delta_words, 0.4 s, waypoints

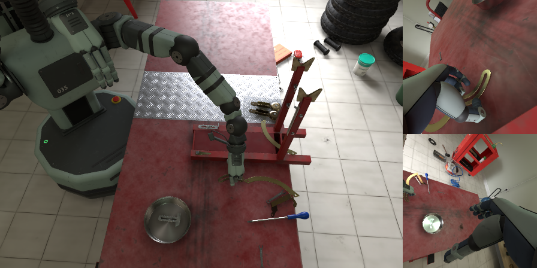R -208 410 447, 0 100 0, 67 0 -74, 81, tips 13 -10 103, 18 89 104, 3 90 105, -11 90 102. L 106 942 455, 0 100 1, -4 -1 100, 19, tips 14 -17 90, 14 -61 92, 5 -37 62, -8 -34 55. Camera 945, 0 83 56, 100 0 0

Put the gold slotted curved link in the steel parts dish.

R right 0 tipaway 0 L down 12 tipaway 0 open 1t500500500i500500500m500500499r500500500
